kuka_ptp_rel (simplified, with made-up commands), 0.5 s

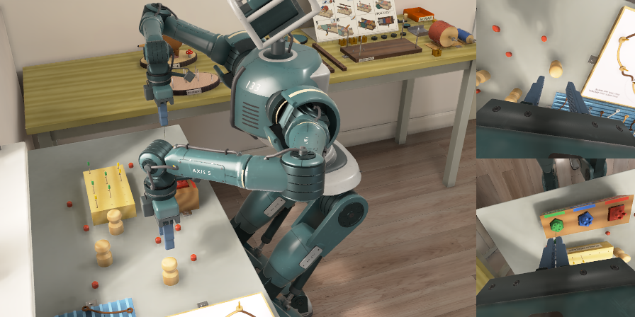R joints 112 45 -93 128 -70 91 -98, 324 -142 175, 0 -1 -100, 0 100 -1, 4. L joints 118 65 -115 108 102 -87 41, 426 322 132, 0 -1 -100, -2 100 -1, 44. Torso joints 253. Base. Camera 588 1346 970, -26 -81 -53, -95 33 -2

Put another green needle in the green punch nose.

R: PTP_REL {A1 -3.71, A2 0.57, A3 -2.17, A4 2.57, A5 -4.58, A6 -2.69, A7 1.44}
R: GRIP(0.0)
